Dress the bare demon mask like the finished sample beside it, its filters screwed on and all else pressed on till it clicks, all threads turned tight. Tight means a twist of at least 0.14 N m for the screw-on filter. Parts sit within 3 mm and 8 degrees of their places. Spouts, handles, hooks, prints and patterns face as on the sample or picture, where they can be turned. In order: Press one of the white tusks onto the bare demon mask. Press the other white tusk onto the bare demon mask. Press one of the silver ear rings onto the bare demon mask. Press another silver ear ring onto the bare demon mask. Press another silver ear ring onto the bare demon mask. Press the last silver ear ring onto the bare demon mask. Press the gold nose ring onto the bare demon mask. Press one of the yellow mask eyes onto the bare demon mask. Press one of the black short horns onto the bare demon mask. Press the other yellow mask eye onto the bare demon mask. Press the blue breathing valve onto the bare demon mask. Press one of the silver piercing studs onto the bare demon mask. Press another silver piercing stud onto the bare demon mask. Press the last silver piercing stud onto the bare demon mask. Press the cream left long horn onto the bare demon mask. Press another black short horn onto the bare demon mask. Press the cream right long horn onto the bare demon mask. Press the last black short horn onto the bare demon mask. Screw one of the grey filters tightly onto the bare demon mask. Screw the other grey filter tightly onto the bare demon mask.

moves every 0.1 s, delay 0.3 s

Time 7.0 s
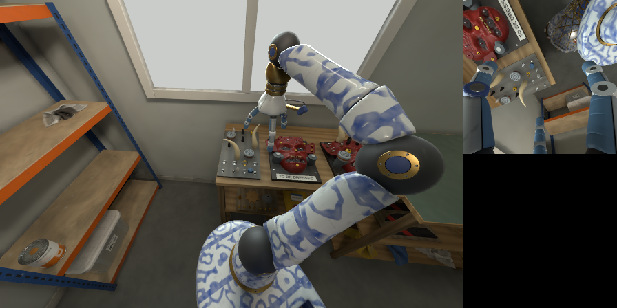C546 R527586359500600499413500451142t500418647i571541647m429541647e561546288

hold
B501500495
B505500482
B510500464
B515500449
B518500438
B519499433
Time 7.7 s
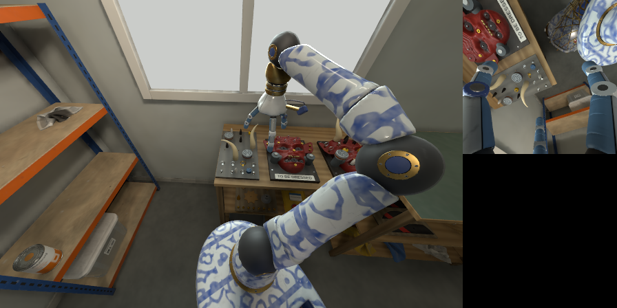C546 R527586359500600500413500451142t500418647i571541647m429541647e561546289

B519499433
B517500440
B514500451
B509500467
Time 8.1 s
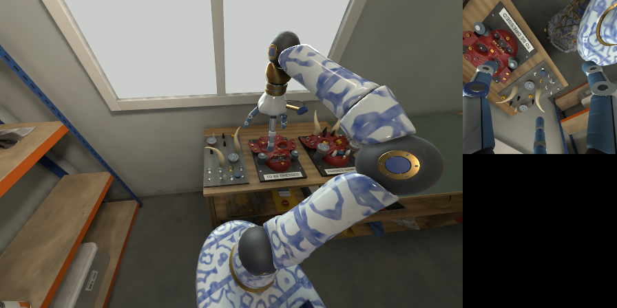C546 R527586359500600499413500451142t500418647i571541647m429541647e561546288

B505500484
B505501488
B511502476
B519504458
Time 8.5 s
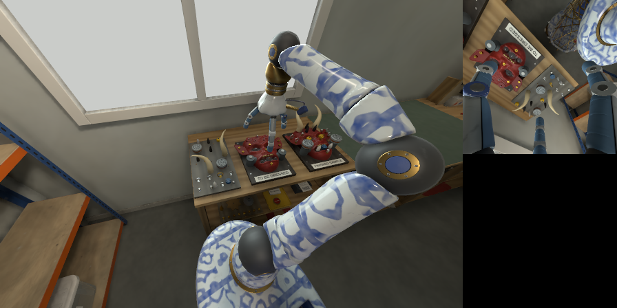C546 R527586359500600499413500451142t500418647i571541647m429541647e561546288

B526505445
B528505439
B527505441
B523504451
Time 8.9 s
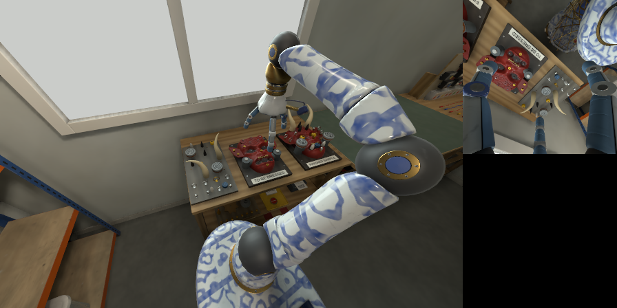C546 R527586359500600500413500451142t500418647i571541647m429541647e561546289

B516503467
B507501485
hold
hold
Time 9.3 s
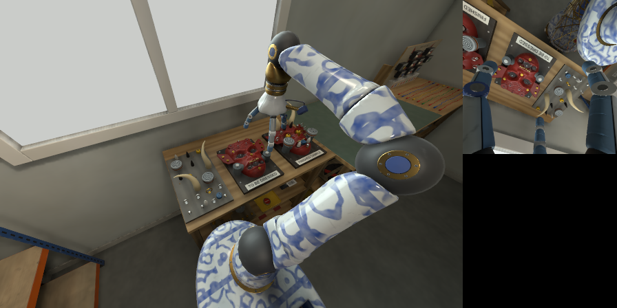C546 R527586359500600499413500451142t500418647i571541647m429541647e562546288

hold
hold
hold
R500499500
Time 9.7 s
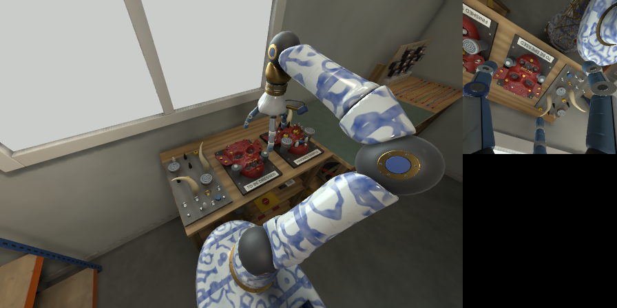C546 R527586359500600499413500451142t500418647i571541647m429541647e561546288

R500495500e500495500
R500488500e500488500
R500480500e500481500
R500475500e499478500
R500474500e498477500
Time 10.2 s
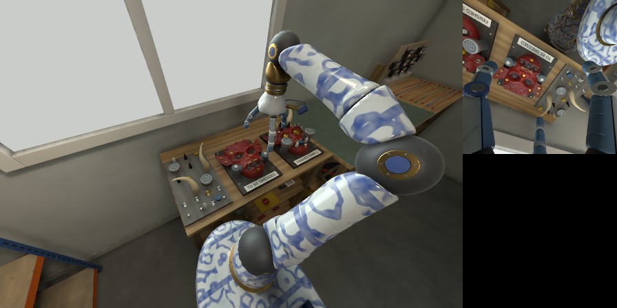C546 R527586359500600499413500451142t500418647i571541647m429541647e561546288

R500477500e499479500
R500479500e500480500
R500480500e500480500
R500481500e501480500
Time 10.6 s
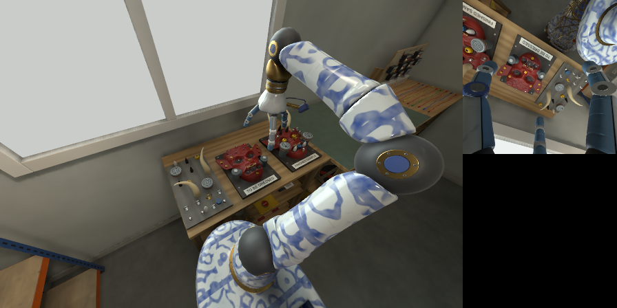C546 R527584359500600500413500451142t500418647i571541647m429541647e561547289

R500485500e502480499
R500492500e502487499
hold
hold
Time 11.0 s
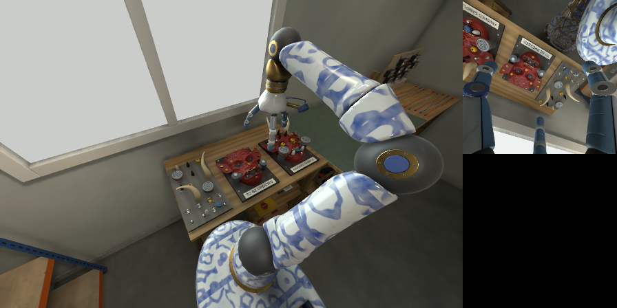C546 R527585359500600499413500451142t500418647i571541647m429541647e561546289

hold
hold
R498498499t500502500i498499500m502499500
R496497498t500508500i493496500m507496500
R492499496500499500500t500512500i490494500m510494500
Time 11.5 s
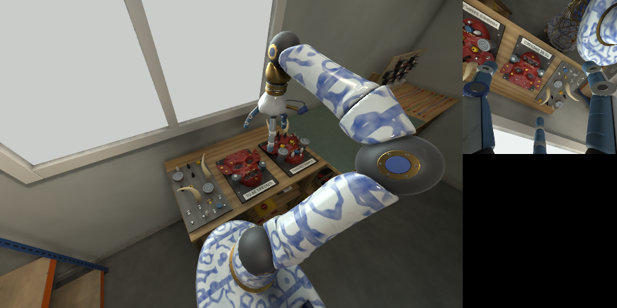C546 R527586359500600499413500451142t500418647i571541647m429541647e561546288

R488504493t500511500i491495500m509495500
R483509491500498500500t500508500i491495500m509495500
R480512489500498500500t500506500i491495500m509495500
R478515489500498500500t500505500i491495500m509495500
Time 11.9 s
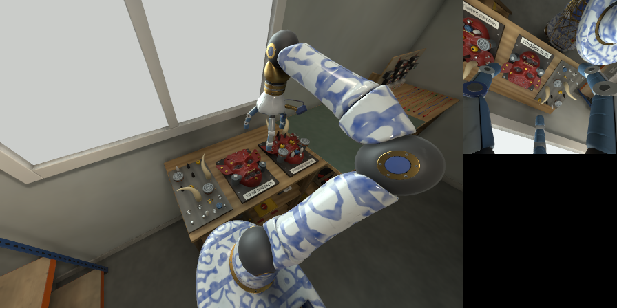C546 R526585358500600499413500451132t500426647i564537647m436537647e561545288

R477517488500498500500t500505500i491495500m509495500
R476518488500497501500t500507500i491495500m509495500
R476518488500497501500t500508500i491494500m509494500
R477518488500497501500t500508500i491494500m510494500e501500502
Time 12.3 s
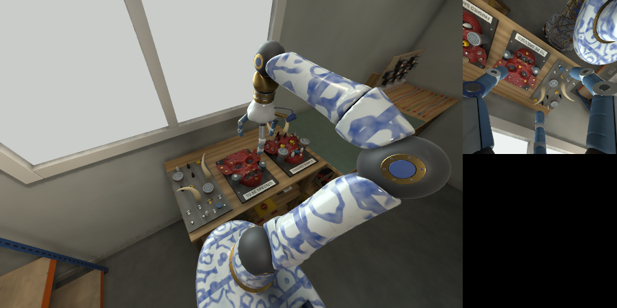C546 R518590353501600500414500448109t500436647i553531647m447531647e560545286

R477519487500497501500t500508500i490494500m510494500e500500503
R477519488500497501500t500508500i490494500m510494500e498499503
R477518488500497500500t500508500i489494500m511494500e495498503
R476518488500497500500t500509500i489494500m511494500
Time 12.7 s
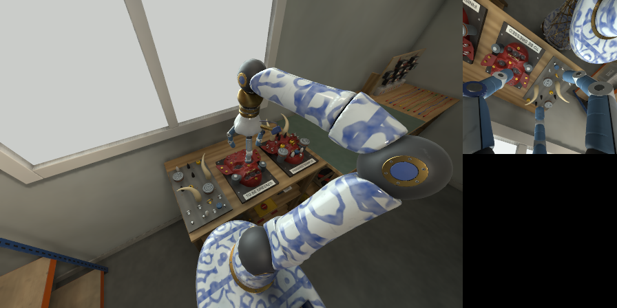C546 R507600347500600500417500444083t500446647i541523647m459523647e559544286

R477519488500496500500t500512499i488494499m511494499
R477520488500496501500t500512499i489494499m510494499
R478520488500497501500t500513500i495497500m505497500
R479520488500497501500t500512500i496498500m504498500
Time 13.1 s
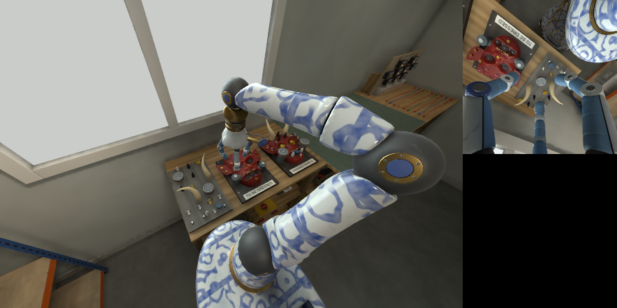C546 R497608342501600500419501441057t500456647i529516647m472516647e556543288

R479521489500496501500t500511500i498499500
R479522489500496500500t500510496i484491493m516491493
R480523490500497500500t500501500i499499500m501499500e485495508
R481524490500497501500t500504499i495497498m505497498
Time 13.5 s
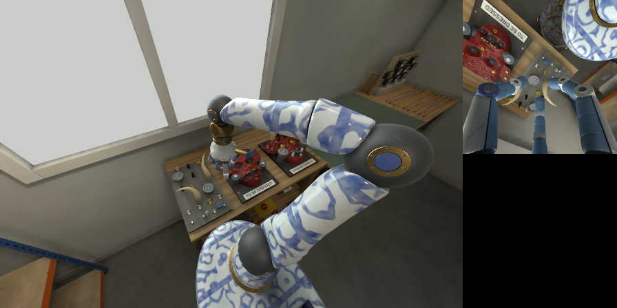C546 R487617337500600500423500437035t500472647i521512647m479512647e551540290

R482525491500497501500t500516494i484491490m516491490
R483526491500497501500t500499501i503502501m497502501
R484526491500496500500t500495503i509505504m491505504
R486527492500496500500
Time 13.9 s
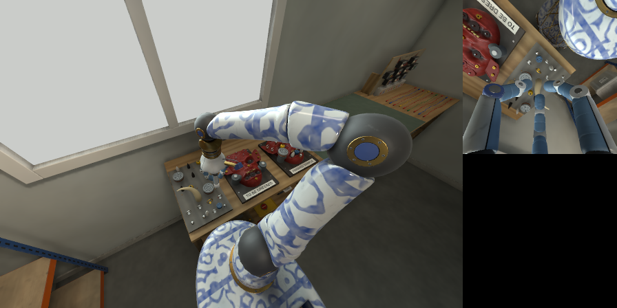C546 R479627333500600500426500433020t500479645i514508644m486508644e543538292

R486528493500497501500e473495505
R487529494500497501500e473496506
R489529495500497501500e472497508
R491530495500497500500e476500513
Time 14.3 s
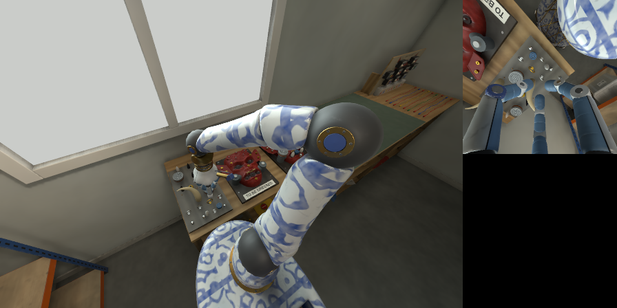C546 R473639329501600500429500429027t500478647i518510646m482510646e532535294

R492531496500497500500
R493530497
R495527498501498501500
R497523498
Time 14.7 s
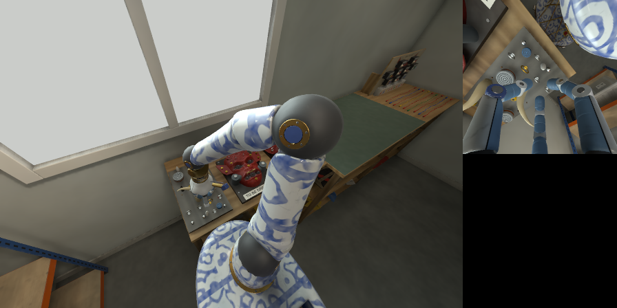C546 R469651327501600500432500426029t500477647i519511647m480511647e522535301

R498520498500498500500
R499515499500499500500
R500511500
R500508500
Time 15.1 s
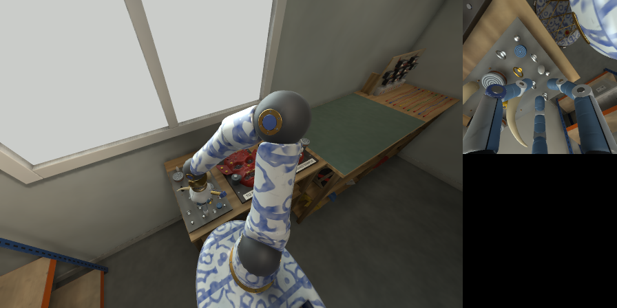C546 R467662326500600500434500425029t500477647i519511647m480511647e517539311

R500507500500499500500
R500504500
hold
hold
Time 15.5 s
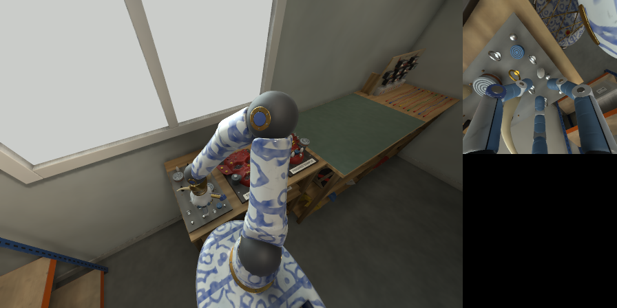C546 R466667326500600500435500424029t500477647i519511647m480511647e516541313

R502502498
R504505497
R504512497
R502520499e492511518
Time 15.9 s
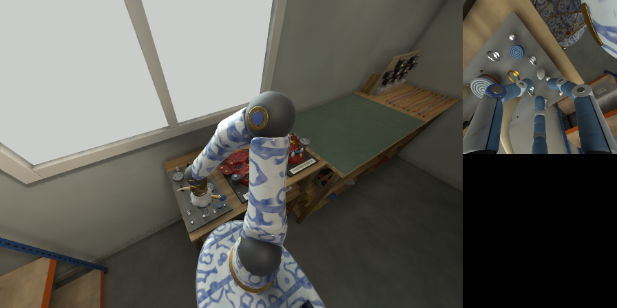C546 R466668326500600500435500424029t500477647i519511647m480511647e515541314

R500524500e491516524
R500523500t500504500i498499500m502499500e492516524
R500517500t500506500i496498500m504498500e494513518
R500511500501500500500t500506500m504498500e497509511
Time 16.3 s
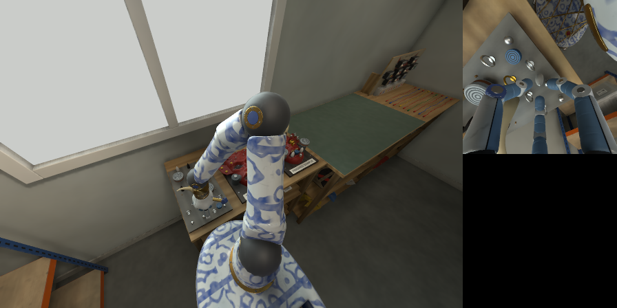C546 R468675325500600499435500424029t500477647i519511647m480511647e513545321

R500505500t500506500i496497500m504498500e499505505
Rt500506500i496497500m504497500
Rt500506500i496497500m504497500
Rt500502500i499500500m505497500
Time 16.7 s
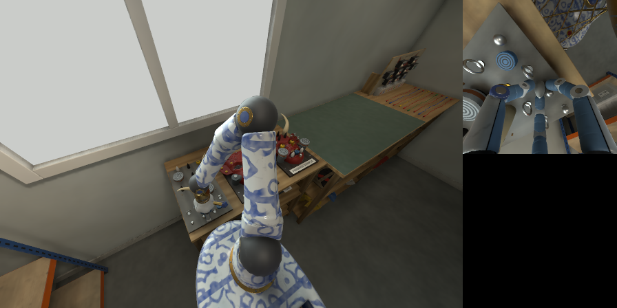C546 R468681325500600500435500424021t500483647i517510647m483510647e511549326

Rt500504497i495497497m505497497
Rt500509495i489494494m511494494
Rt500510495i487493493m512493493
hold
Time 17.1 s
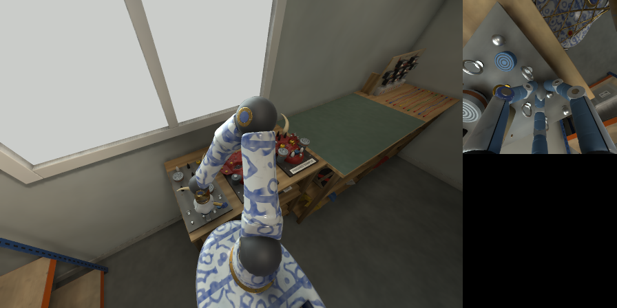C546 R468681325500600500435500424015t500487648i514508647m486508648e511549326

R500499500i488493493
R500492500t500509495m512493493e509498499
R502485502i487492493e519497497
R510478509500501500500t500510495m513493493e529493490
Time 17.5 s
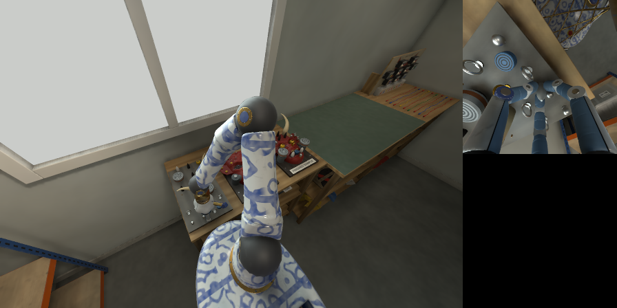C546 R468681325500600500435500424013t500488647i513508647m487508647e511549326

R519475516i486492492m513493492
R528477524500501500500t500512494i485491491m515492491
R535481530500502500500i484491490m516492490
R538486534
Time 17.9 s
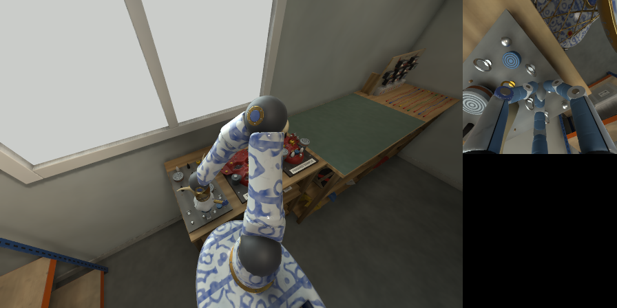C546 R470674327500600500435500424012t500488646i513508646m487507646e522546322

R540489535500502500500
R540491534500502499500e529504490
R540492534500502499500e525504491
R539492534500502499500
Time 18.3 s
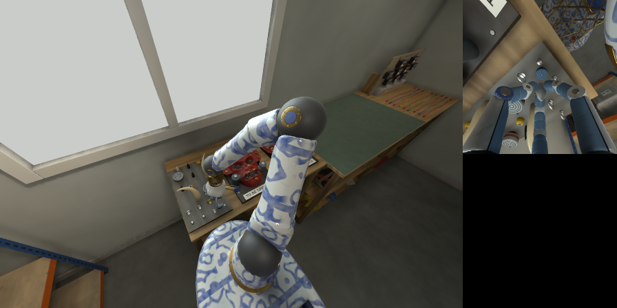C546 R485667340499600500433500425012t500488646i513507646m487507646e539546316

R539492535501503499500
R539493534
R537495532500502500500
R531497527
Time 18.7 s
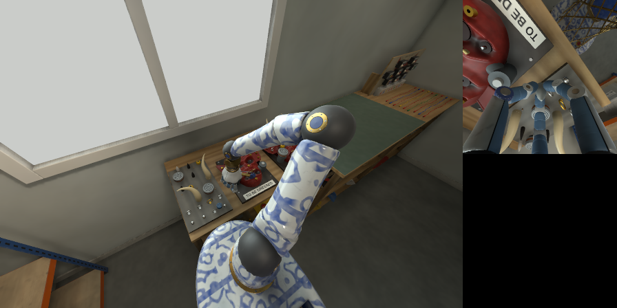C546 R499664352500600499431499427012t500488646i513507646m487507646e548548314

R525500522501501499500
R517502514
R509504508
R504503504
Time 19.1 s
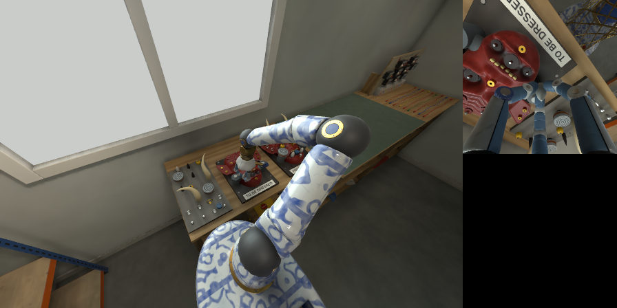C546 R515661367499600499429499429012t500488646i513507646m487507646e558555313

hold
hold
hold
R497506500e496500505
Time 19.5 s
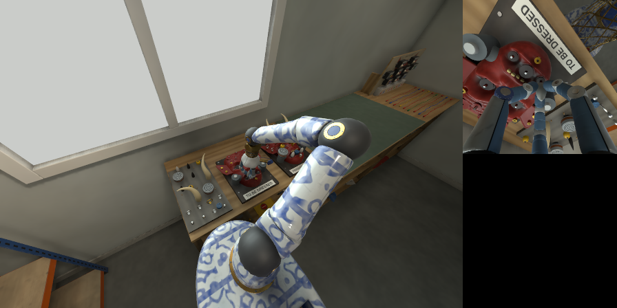C546 R519663370500600500429500429012t500488646i513507646m487507646e559556314

R495512500e496503508
R496511500e498504507
R499507500e500503504
R500505500e500502503
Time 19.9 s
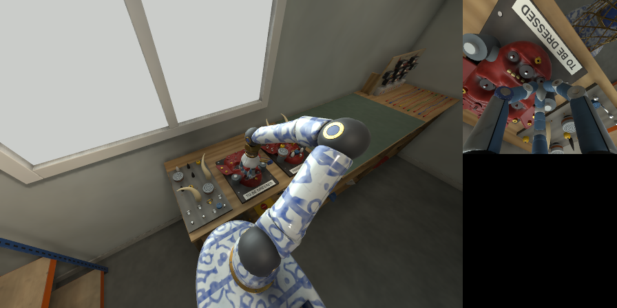C546 R519664370500600500429500429012t500488646i513507646m487507646e558556315

R500505500
R500504500
R500503500
R500502500
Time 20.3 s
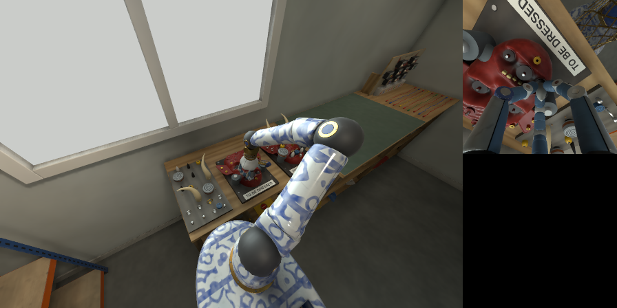C546 R518668370500600500429500429012t500488646i513507646m487507646e558557318

hold
hold
R500503500t500515492i480489488m519490488
R500507500t500523486i471484479m528485479
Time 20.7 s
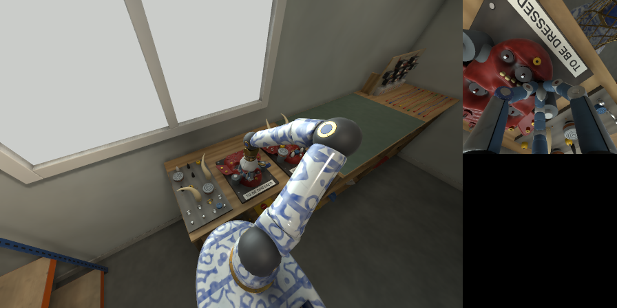C546 R518669370500600500429500429012t500488646i513507646m487507646e558558318

R500508500t500525484i469483476m530484477
R500509500
Rm529483477
hold
